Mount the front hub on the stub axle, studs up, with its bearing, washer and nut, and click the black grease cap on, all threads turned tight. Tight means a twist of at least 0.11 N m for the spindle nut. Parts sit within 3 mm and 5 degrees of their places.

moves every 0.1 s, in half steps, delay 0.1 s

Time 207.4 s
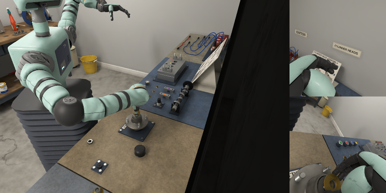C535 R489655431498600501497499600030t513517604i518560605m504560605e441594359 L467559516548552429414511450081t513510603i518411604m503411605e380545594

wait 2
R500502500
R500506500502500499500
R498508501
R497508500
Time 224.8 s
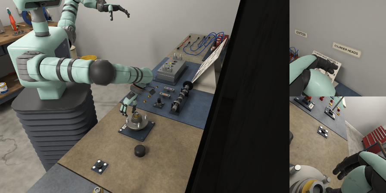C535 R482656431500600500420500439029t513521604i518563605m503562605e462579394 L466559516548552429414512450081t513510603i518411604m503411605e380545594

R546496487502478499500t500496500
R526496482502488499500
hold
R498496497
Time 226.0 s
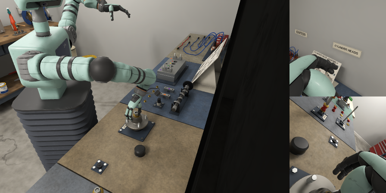C535 R486656423500600500428500430038t515512604i518563605m503562605e462576394 L467559516548552429414511450081t513510603i518411604m503411605e380545595

R468498521t495506500
R483498537t492503500
R504498540t493499500
R522500534t495495501
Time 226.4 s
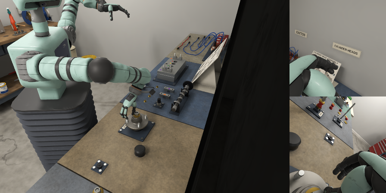C535 R481656427500600500428500430027t513523604i518563605m503562605e462576393 L466559516548552429414512450081t513510603i518411604m503411605e380545594

R531500513t498493501
R532498492t500492501
R524498476t502495500
R511498466t504497500
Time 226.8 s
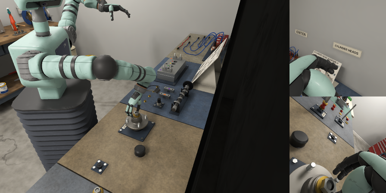C535 R488656430499600499429499430035t507515604i518563605m503562605e463577399 L467559517548552429414511450081t513510603i518411604m503411605e380545594

R491496466t506500500
R475496472t506504500
R463498483t504508500
R458498498t500510500
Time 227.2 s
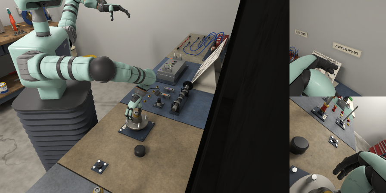C535 R486656423500600500428500430042t516508605i518563605m503562605e462576394 L467559516548552429414511450081t513510603i518411604m503411605e380545595

R465496520t496510500
R479496537t492506499
R500498548t492501500
R521500545t493497500
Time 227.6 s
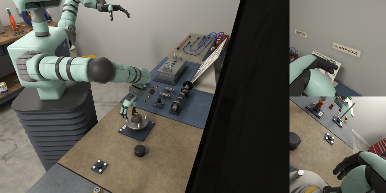C535 R481656428500600500428500430027t515523604i518563605m503562605e462576393 L466559516548552429414512450081t513510603i518411604m503411605e380545594

R538498518t498495500
R545496492
R527496486t502497500
R505496491
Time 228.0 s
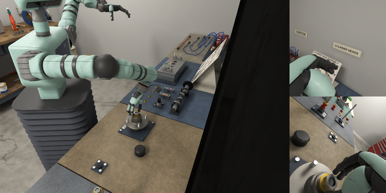C535 R489656431499600499429499430032t511517604i518563605m503562605e464577401 L467559517548552429414511450081t513510603i518411604m503411605e380545594

hold
hold
R497498500500516500500t500502500i500498500m500497500
R497498500500530500500t500504500i500496500m500495500
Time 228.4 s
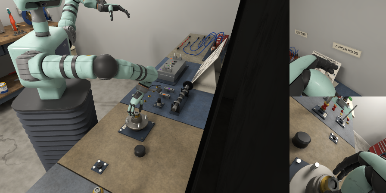C535 R489656431500600500427500431033t513517604i518562605m503562605e464577401 L466559516548552429414512450081t513510603i518411604m503411605e380545595

R499498498500524500500i500496500m500494500
R499500498500512500500t500504500i500496500m500494499
Ri500496500m500494499
R496498498502504499500t500503500i500496500m501500500
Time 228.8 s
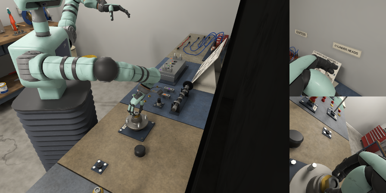C535 R489656431499600499418499443023t513521604i518558605m503556605e464579400 L467559516548552429414511450081t513510603i518411604m503411605e380545594

R497498500502506499500t500498500i500496500
R499498498500510500500i500496500m500501500
R499498498500524500500t500504499i500498499m500498499
R497498500500542500500t501514497i499492497m500495498
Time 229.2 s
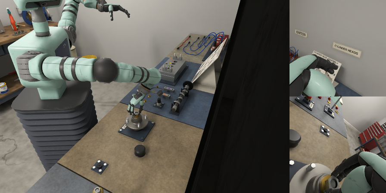C535 R489656431500600500414500449023t513520604i518555606m504557605e464580399 L467559517548552429414511450081t513510603i518411604m503411605e380545594

R496498498500564500500t502523493i499487495m500492497e491530466
R496496498500582500500i499487495
R496496498500590500500t504516496i499490497m500496499
R494496499502590499500t506518494i499488496m500495498
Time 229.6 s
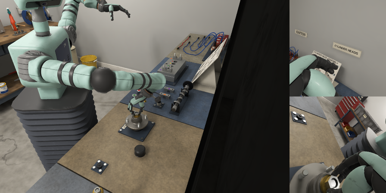C535 R489656431500600499400500499018t509523604i519553605m503554604e462585392 L467559516548552429414511450081t513510603i518411604m503411605e380544594

R494496499502578499500t508521493i499487495m500494498
R496496501500566500500t510524492i498486495m501493498
R497496505500560500500t506522492m501492497
R498496507500554500500i498489496
